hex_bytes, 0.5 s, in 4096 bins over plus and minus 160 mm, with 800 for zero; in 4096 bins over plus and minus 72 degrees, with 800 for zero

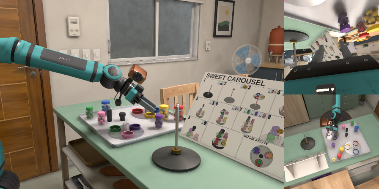R 44 283 952, 80 59 -10, 12 0 99, 50. Camera 400, 0 23 97, 100 0 0

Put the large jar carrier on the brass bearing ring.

886E1472E7657D57898B9
